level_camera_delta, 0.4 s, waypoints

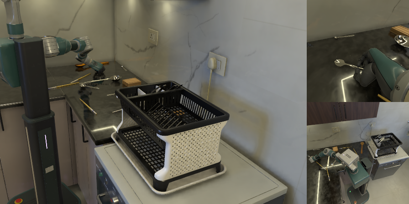R -404 761 2268, 9 82 57, 99 1 -17, 0, tips 17 35 106, 19 54 108, 7 43 68, -9 40 61, -21 39 55. Base. Camera 761, 2 41 91, 100 -4 0

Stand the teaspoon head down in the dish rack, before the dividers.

R501451499t500503499i500497499m500500500r500501500l500501500 B500500500
